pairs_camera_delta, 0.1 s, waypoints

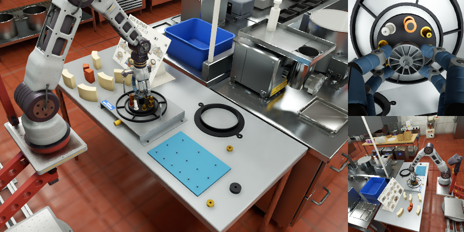R -159 -116 1484, -3 76 64, -46 -58 67, 40, tips 19 -27 146, 18 29 146, -18 28 146, -18 -27 145. Base. Camera 1012, 3 -76 -65

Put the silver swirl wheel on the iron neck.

position x=+0 y=+13 z=+10 rotation rx=+0.1 ry=-0.4 rz=-0.1 grip=-16 thumb thumb_x=-1 thumb_y=+16 thumb_z=-5 index index_x=+2 index_y=-23 index_z=-7 middle middle_x=+2 middle_y=-21 middle_z=-7 ring ring_x=+2 ring_y=+20 ring_z=-6 | base forward=+0 left=+0 turn_left=+0.0
